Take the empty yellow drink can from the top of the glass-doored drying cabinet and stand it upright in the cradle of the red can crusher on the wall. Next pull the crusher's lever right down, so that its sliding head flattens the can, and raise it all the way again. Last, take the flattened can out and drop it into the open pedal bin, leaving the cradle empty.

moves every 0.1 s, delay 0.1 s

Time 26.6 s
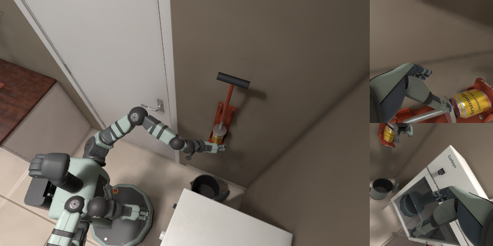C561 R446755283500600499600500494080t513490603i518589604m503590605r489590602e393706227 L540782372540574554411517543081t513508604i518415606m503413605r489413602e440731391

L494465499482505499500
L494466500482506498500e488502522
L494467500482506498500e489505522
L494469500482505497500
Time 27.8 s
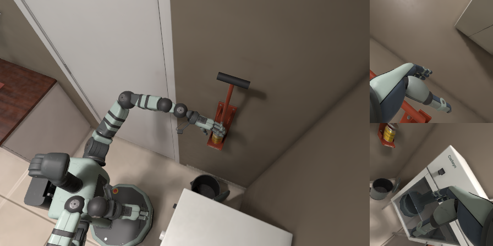C561 R446755283500600499600500494080t513490603i518589604m503590605r489590602e393706227 L533743371555579475427561531081t513508604i518415606m503413605r489413602e425738416

L492476503482504495500
L492477503482504494500
L492479503483504494500
L492479504482504494500
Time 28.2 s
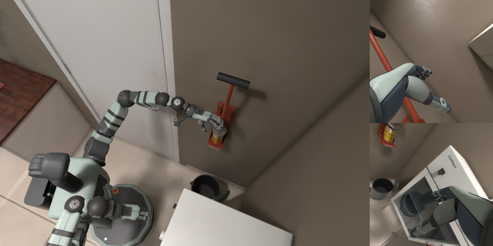C561 R446755283500600499600500494080t513490603i518589604m503590605r489590602e393706227 L530733372559565452434573518081t513508604i518415606m503413605r489413602e422744421

L492479505482503494500
L492480505483503494500
L492480504483503494500
L493480504482503494500
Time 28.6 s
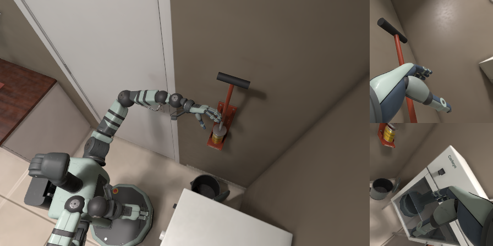C561 R446755283500600499600500494080t513490603i518589604m503590605r489590602e393706227 L528724374561544434441581500081t513508604i518415606m503413605r489413602e420749424

L493481504482502494500
L494482505482502494500
L494481505482502494500
L494482506482502494500
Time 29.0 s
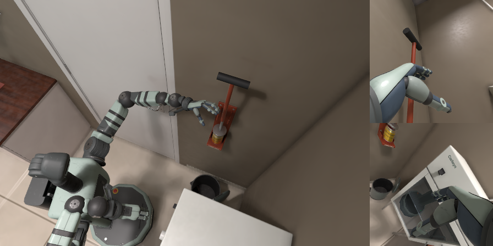C561 R446755283500600499600500494080t513490603i518589604m503590605r489590602e393706227 L525715376561519424448583480081t513508604i518415606m503413605r489413602e421754426

L494482506482501494500
L494482506482501495500
L495482505482501495500e507510498
L496482505481501495500e510508496
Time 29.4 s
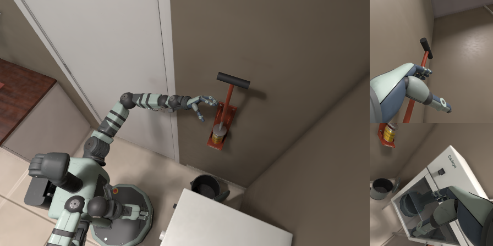C561 R446755283500600499600500494080t513490603i518589604m503590605r489590602e393705227 L523706380561493421454579458081t513508604i518415606m503413605r489413602e422757425

L497482506481501496500
L497482506482501496500
L497482506482501495500
L498481507482500496500
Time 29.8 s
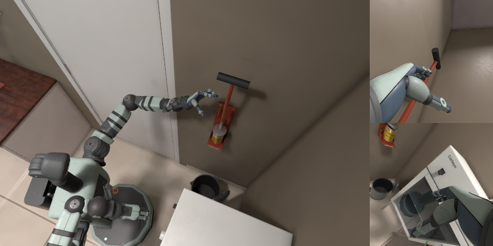C561 R446755283500600499600500494080t513490603i518589604m503590605r489590602e393705227 L522698383558468426458567438081t513508604i518415606m503413605r489413602e426759423

L499481507482500497500
L500480507481500497500
L501480506481500497500
L502479506481500497500
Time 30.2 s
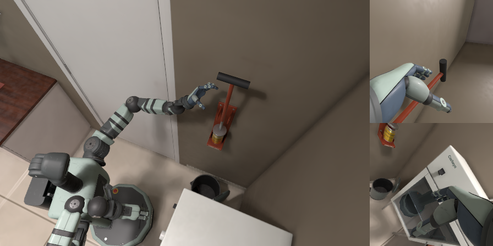C561 R446755283500600499600500494080t513490603i518589604m503590605r489590602e393705227 L523689387556445438461549422081t513508604i518415606m503413605r489413602e431758419

L503478506482500497500
L505476506482500497500
L506477504485500498500
L507479500489500499500
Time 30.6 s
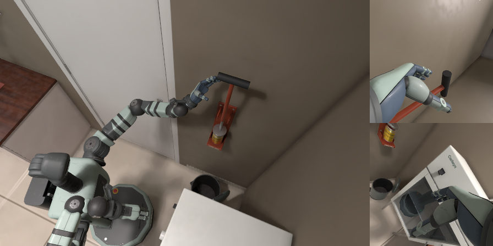C561 R446755283500600499600500494080t513490603i518589604m503590605r489590602e393705227 L525681391554430453462530412081t513508604i518415606m503413605r489413602e436755414

L505486498494500500500
L501494498
L498498499
hold
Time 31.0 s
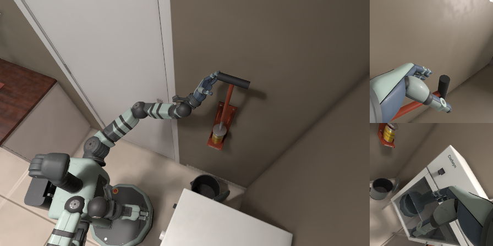C561 R446755283500600499600500494080t513490603i518589604m503590605r489590602e393705227 L528675391553425460462521410081t513508604i518415606m503413605r489413602e440752409

hold
hold
hold
L499499497
hold
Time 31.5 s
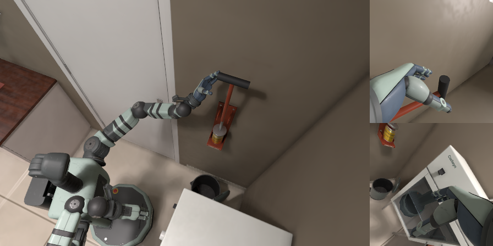C561 R446755283500600499600500494080t513490603i518589604m503590605r489590602e393705227 L528675391553425460462521410081t513508604i518415606m503413605r489413602e440752409

L498499497
hold
hold
L502491498t500496501i500499500m500502500r500502500
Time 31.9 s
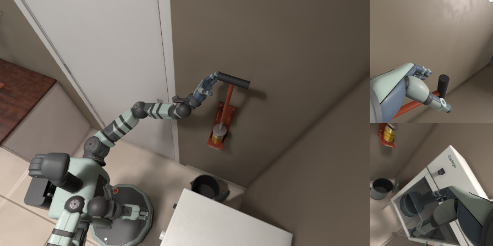C561 R446755283500600499600500494080t513490603i518589604m503590605r489590602e393705227 L528675390553425460462521410081t513508604i518415606m503413605r489413602e440752408

L506484497t500493501i500502500m500505500r500505500
L508480494r500505500
L510479493t500496500i500503500m500505500r500505500
L509479492t500497500i500504500m500505500r500505500
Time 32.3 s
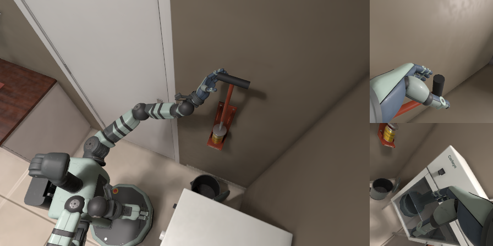C561 R446755283500600499600500494080t513490603i518589604m503590605r489590602e393705227 L531669389553425460462521410072t513502605i517417606m503418605r489418602e442749404

L508482492m500505500r500505500
L507485493t500497500i500503500m500505500r500505500
L506488495i500503500m500505500r500505500
L502493496t500497500i500503500m500505500r500505500
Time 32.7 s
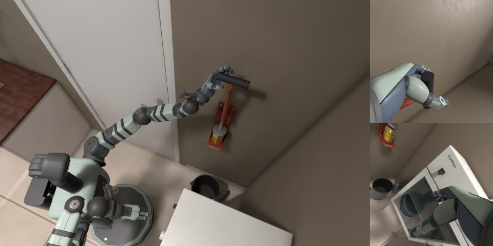C561 R446755283500600499600500494080t513490603i518589604m503590605r489590602e393705227 L536661386553425460462521410062t513498605i517422606m503425605r489425602e446742392

Lt500497500i500503500m500505500r500505500
Li500503500m500505500r500505500
Lt500498500i500503500m500505500r500505500
Lt500497500i500503500m500505500r500505500
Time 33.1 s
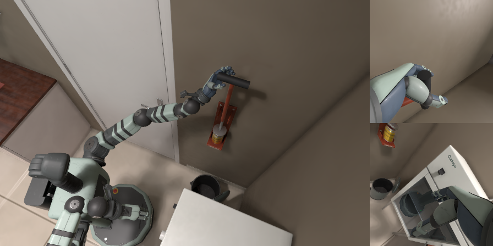C561 R446755283500600499600500494080t513490603i518589604m503590605r489590602e393705227 L536661386553425460462521410054t513495605i517426606m503431605r489432602e446742391

Li500503500m500505500r500505500
Lt500497500i500503500m500505500r500505500
Lt500497500i500503500m500505500r500502500
Li500503500m500505500r500499500
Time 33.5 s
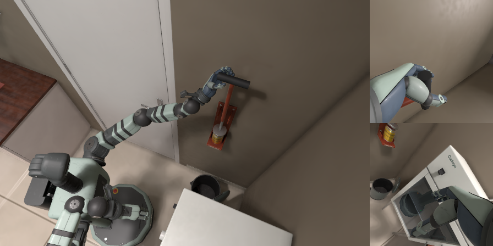C561 R446755283500600499600500494080t513490603i518589604m503590605r489590602e393705227 L536661386553425460462521410047t513493605i517429606m504437605r489436602e447742391

Lt500497500i500503500m500505500r500499500
Lt500496500i500504500m500505500
Li500505500m500505500
Lt500495500i500505500m500505500
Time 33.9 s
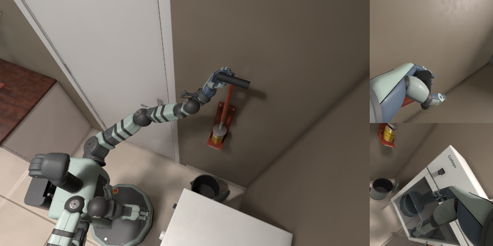C561 R446755283500600499600500494080t513490603i518589604m503590605r489590602e393705227 L536661386553425460462521410037t513488605i517434606m504444605r489434602e447742391

Lt499495500i500506500m500505500
Lt499495500i500507500m500505500
Lt500494500i500507500m500506500
Lt500494499i500507499m500506499
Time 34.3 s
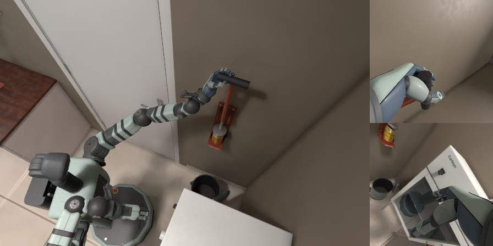C561 R446755283500600499600500494080t513490603i518589604m503590605r489590602e393705227 L536661386553425460462521410025t512482605i517442606m504448606r489434602e447742391

Lt500494499i500507499m500507499
Lt500494500i500506500m500507499
Lt500496500m500507499
Lt500496500i500505500m500506499
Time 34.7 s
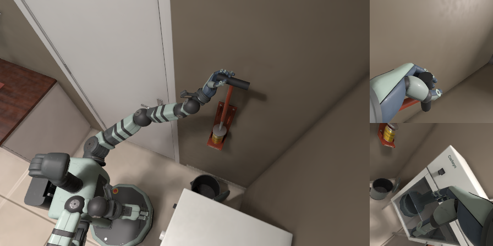C561 R446755283500600499600500494080t513490603i518589604m503590605r489590602e393705227 L536661386553425460462521410011t513476605i517450606m503454606r489434602e447742391

Lt500495500i500506500
Li500506500m500502499
L497500497500500499500i500506500
L494502488503500498500t501489496i500507497m500506497r500502500
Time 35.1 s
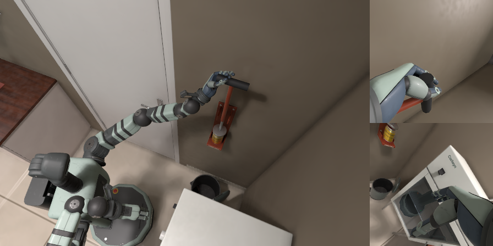C561 R446755283500600499600500494080t513490603i518589604m503590605r489590602e393705227 L536661386553425460462521410006t513473605i517454606m503456606r489434602e447742391

L489505477507500497500t503476490i499514493m501509496r500503499e501509506
L484510466510500496500t504469484i499518490m501511494r500505499
L481514459513500495500t503474486i499514492m501511493r500505499
L480519456515500494500t503477488
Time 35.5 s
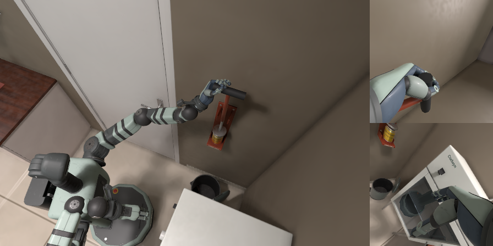C561 R446755282500600499600500494080t513490603i518589604m503590605r489590602e393705227 L530664371548428450463536414000t513465602i517459603m503459605r489439601e446745395

L480522457515500494500m501510494r500503500
L481526458515500494500i499512494r500503500
L482528460515500494500
L482531462515500494500e502511504
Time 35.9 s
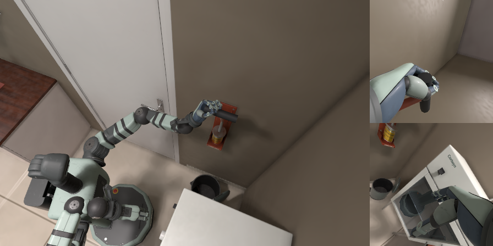C561 R446755282500600499600500494080t513490603i518589604m503590605r489590602e393706227 L522673352542437435468557424000t513466602i517459603m503459604r489442601e446747397

L483534463515500494500i500513493r500503500e503512503
L483537464515500494500t504477488m501509496
L484539467515500494500i500514493
L486541470515500494500m502510495r501503499
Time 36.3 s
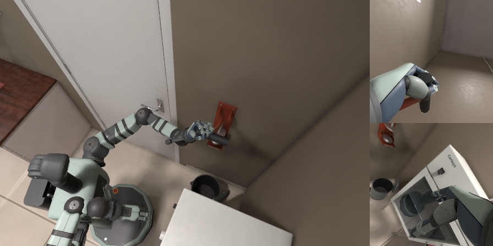C561 R446755282500600499600500494080t513490603i518589604m503590605r489590602e393705227 L514688334536449422474575439000t512465602i517459603m501458605r489443602e447751398

L487543472515500494500
L488545474515499494500
L488546477515499494500
L489548479515500494500
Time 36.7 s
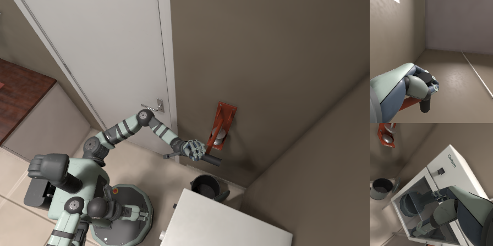C561 R446755282500600499600500494080t513490603i518589604m503590605r489590602e393705227 L509706321533464413482588457000t513465602i517459603m503459605r490443601e448754398

L491548482515500494500e502514502
L492550485515500494500
L493552487515500494500
L494552490515500494500
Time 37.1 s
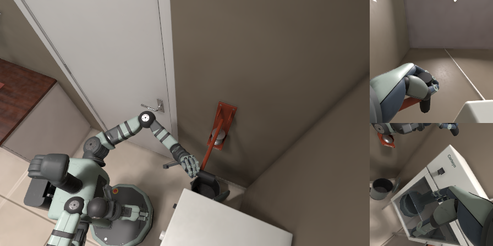C561 R446755282500600499600500494080t513490603i518589604m503590605r489590602e393706227 L505725313530479407490596475000t513465602i517459603m503459605r490443601e449758398

L495553492515500494500
L496554495515499494500
L497555498515499494500
L499554501515500494500
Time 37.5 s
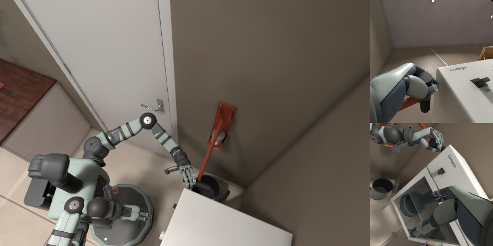C561 R446755282500600499600500494080t513490603i518589604m503590605r489590602e393706227 L503748308529497404499600496000t513465602i517459603m503459605r490443601e449762398

L500554504515500494500
L501554507515499494500
L503554510515499494500e500514502
L504554513516500494500e501515503
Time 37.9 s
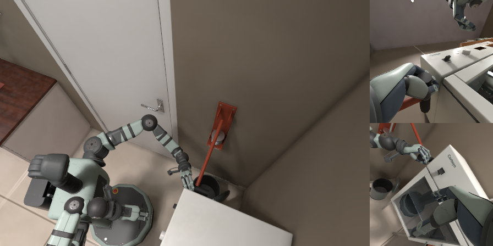C561 R446755282500600499600500494080t513490603i518589604m503590605r489590602e393706227 L504774309530517406509597521000t513465602i517459603m503459605r490443601e450768398

L505553515516500494500
L507552518515499494500
L508552521515499494500
L509550524515499494500
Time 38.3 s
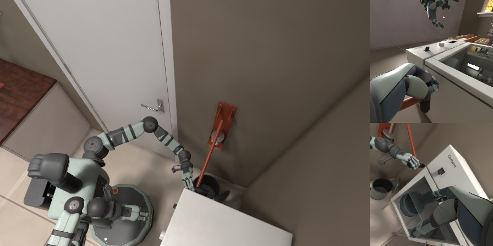C561 R446755282500600499600500494080t513490603i518589604m503590605r489590602e393705227 L506796315532535412518589542000t513465602i517459603m503459605r490443601e450773398

L510548526515499494500
L511546529515499494500
L512543530515500494500
L511536528513500494500
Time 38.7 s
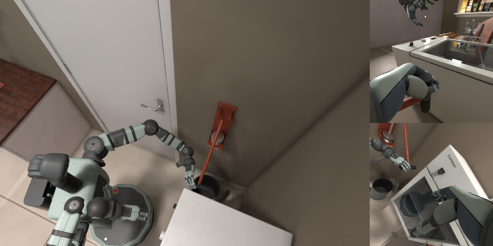C561 R446755282500600499600500494080t513490603i518589604m503590605r489590602e393705227 L510814324535548420525578558000t513465602i517458603m503459605r490443601e450778397

L510528524510499496500
L507519518507499497500
L505512514505499498500
L504508510504499498500t504476487m501510494r499502500
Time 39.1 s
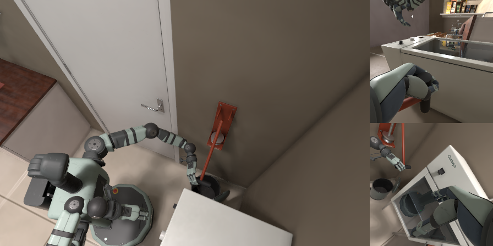C561 R446755282500600499600500494080t513490603i518589604m503590605r489590602e393705227 L513826333538557427529567568000t513465602i517458603m503459605r490443601e450786395

L503506508503499499500
L503505508502499499500
L503505508502499499500
L503505508502500499500m500508496r500504499
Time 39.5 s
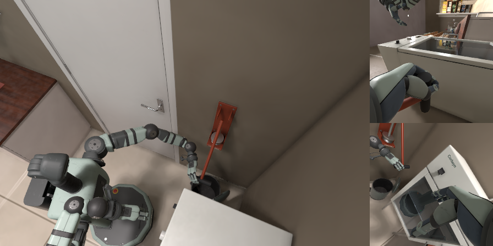C561 R446755282500600499600500494080t513490603i518589604m503590605r489590602e394705227 L514828335540559429530564570000t513465601i517458603m505460604r489443602e450788395

L502504507502500499500
L502504507
L503503507501499499500m502510495
hold
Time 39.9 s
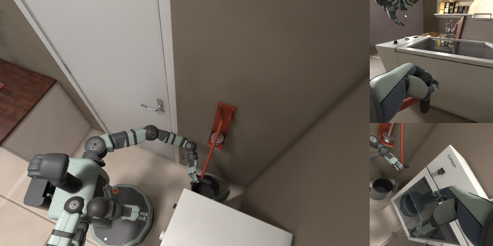C561 R446755282500600499600500494080t513490603i518589604m503590605r489590602e394705227 L515830337539560431531562572000t513464601i517458603m503459604r489444601e449790394

hold
L501500504
hold
hold
L498492496497499501500
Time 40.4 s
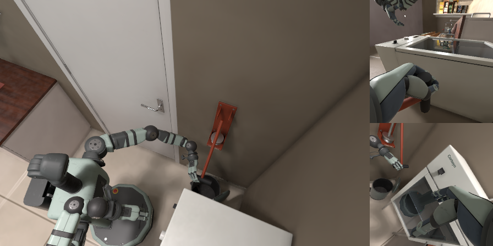C561 R446755282500600499600500494080t513490603i518589604m503590605r489590602e394705227 L515830337540560431531562572000t513464601i517458603m504460604r489444602e449790394

L494482487493499503500
L490470478489500505500
L488461473487500506500
L487456473485499506500
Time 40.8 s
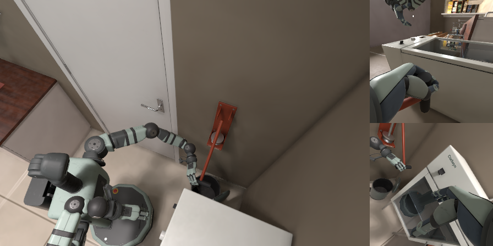C561 R446755282500600499600500494080t513490603i518589604m503590605r489590602e394705227 L511819327536553423527573562000t513464601i517458603m504460604r489443602e451781396

L488455475484499506500e499483507
L490453478484500506500
L491452481485500506500
L491449483485499506500
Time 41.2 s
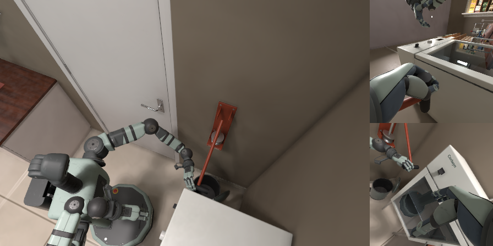C561 R446755282500600499600500494080t513490603i518589604m503590605r489590602e393706227 L507799316532537413519588544000t513464601i517458603m504460604r489443602e451774397

L492448486484499507500
L494447489484500507500
L495446492484500506500
L496446496484499506500
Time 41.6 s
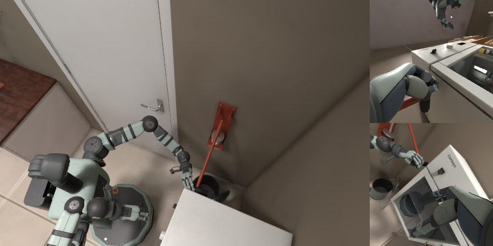C561 R446755282500600499600500494080t513490603i518589604m503590605r489590602e393706227 L504776309530520407510597524000t513465601i517458603m504460604r489443602e450768398

L497446499485499507500
L499445502484500507500
L500445505484500506500
L501445508484499506500e498493502
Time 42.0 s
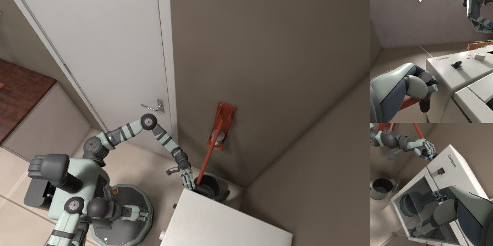C561 R446755282500600499600500494080t513490603i518589604m503590605r489590602e393706227 L503753308528502404501600502000t513465601i517458603m504460604r489443602e450763398

L502445511484499507500e497492503
L503447514485500507500m500508495r501504499e498492502
L505447517484500506500
L506449521484499506500
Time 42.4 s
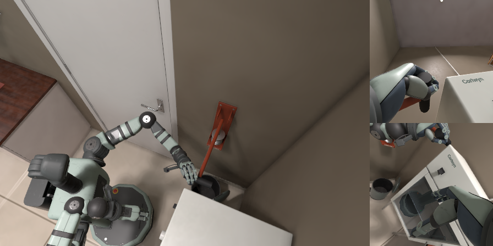C561 R446755282500600499600500494080t513490603i518589604m503590605r489590602e393705227 L505729311529483406492598480000t512464601i517459603m502460604r490444602e449759398

L508450524484499507500
L510452527484499507500
L511453530484499508500
L512455532484499508500
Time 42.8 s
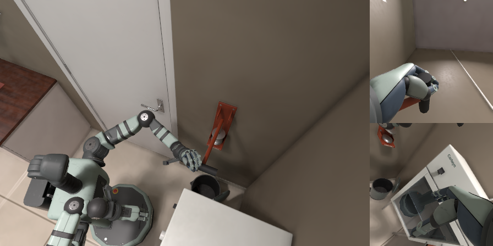C561 R446755282500600499600500494080t513490603i518589604m503590605r489590602e393705227 L508708320531465411482589459000t512464601i517459603m502460604r490444602e448754398

L513457535485498507500
L514459537485499507500
L515460540484499508500
L516464542484499508500e497496502
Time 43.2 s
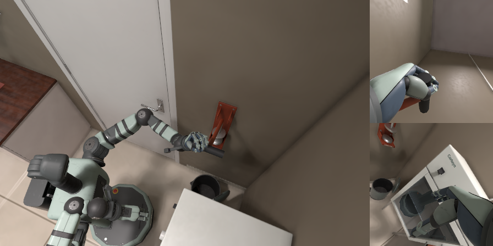C561 R446755282500600499600500494080t513490603i518589604m503590605r489590602e394705227 L514689333535450421475576441000t512464601i517459603m502460604r490444602e447750398

L516466544484499508500e498497501
L517469545484499508500
L518472547484499508500t506477488
L519475549484499508500
